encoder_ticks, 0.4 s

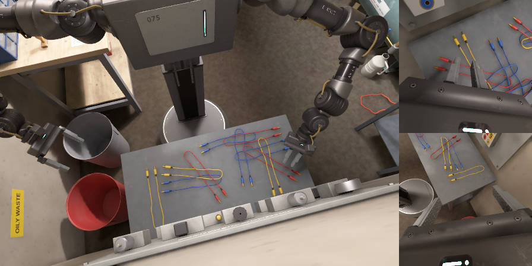R joints 61 106 -93 121 -22 22 27, 340 -461 293, 45 58 -68, 89 -29 34, 110. L joints 49 63 -86 101 -19 -13 68, 521 335 121, 50 -40 -77, -64 -77 -2, 24. Torso joints 915. Base. Camera 649 -33 1078, -33 4 -94, 22 97 -4
2746,3253,994,3426,1793,2293,2359,110,2607,2765,1073,3202,1829,1897,2820,24,915,0,0,2048

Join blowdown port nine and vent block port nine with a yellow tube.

2746,3254,995,3427,1792,2294,2360,110,2551,2580,1098,3105,1898,1629,3001,24,915,0,0,2048
